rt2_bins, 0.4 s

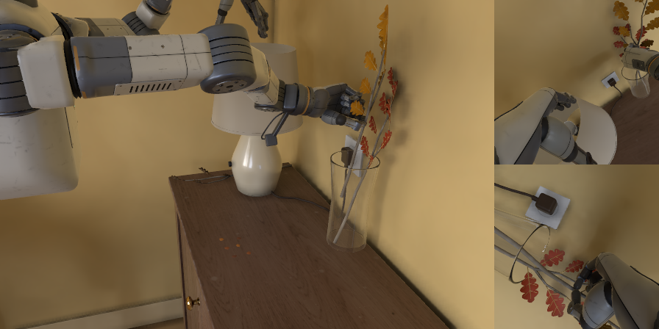R 674 -7 313, 72 -63 -29, 66 75 2, 0, tips 18 36 105, 20 52 107, 7 45 62, -10 43 56, -22 42 51. L 468 253 473, 0 0 -100, -100 0 0, 96, tips 15 12 123, 21 -106 124, 4 -106 125, -13 -107 122, -28 -104 102. Camera 187 -750 599, 26 88 -41, 96 -29 0

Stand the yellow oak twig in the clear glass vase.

0 119 129 82 133 121 120 255 128 128 128 128 128 128 128 128 128 128 128 128 128 128 128 128 128 128 128 128 128 0 128 128 128 128 128 128 128 128 128 128 128 128 128 128 128
